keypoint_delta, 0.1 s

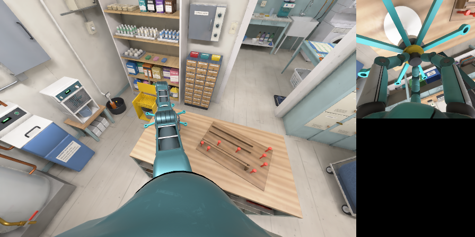R -92 655 549, 10 96 -26, 35 -28 -89, 29, tips 0 -24 153, 19 11 152, -19 11 151. Base. Head 3 52. Camera 1713, 0 79 62, 100 0 0

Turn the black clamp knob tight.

R500502500498501504502499496t500499500i501501500m499501500 B500500500 E500500
